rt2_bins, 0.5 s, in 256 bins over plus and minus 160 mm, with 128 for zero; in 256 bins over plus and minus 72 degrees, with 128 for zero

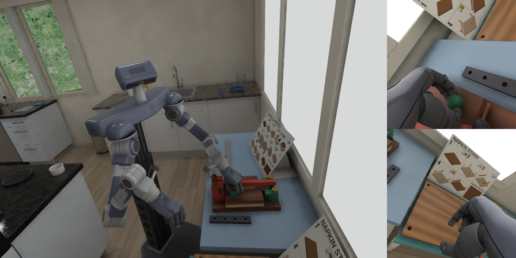R 414 -359 242, 0 0 -100, 99 17 0, 18, tips 15 24 125, 16 69 125, 7 44 74, -10 40 66, -22 39 59. L 504 4 94, 1 -1 -100, -98 21 -1, 20, tips 15 -31 124, 24 -67 125, 6 -67 125, -10 -40 62, -21 -39 56. Base. Camera 820 -789 887, -48 76 -43, 87 47 -13

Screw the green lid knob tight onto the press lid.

0 128 128 128 128 128 128 208 128 128 128 128 128 128 128 128 128 128 128 128 128 128 128 129 128 128 128 128 105 242 128 123 125 128 131 127 127 131 126 128 127 125 128 128 126 128 128 128
